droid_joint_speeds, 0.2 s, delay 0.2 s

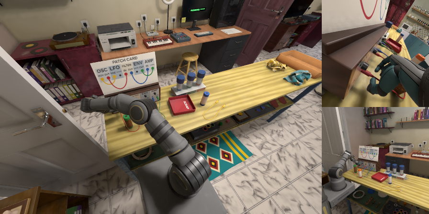R joints -16 63 40 60 -72 93 158, 554 206 60, 33 -2 -95, -5 -100 0, 10, tips 13 23 90, 14 55 91, 5 37 56. Torso joints 522. Base. Camera 11 131 669, 59 -24 -77, -37 -93 0

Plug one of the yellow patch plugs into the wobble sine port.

[0.00, 0.00, 0.00, 0.00, 0.00, 0.00, 0.00, 0.88, 0.000, 0.000, 0.000, 0.000, 0.000, 0.000, 0.000, 0.000, 0.005, 0.000, -0.002, 0.000, 0.00]
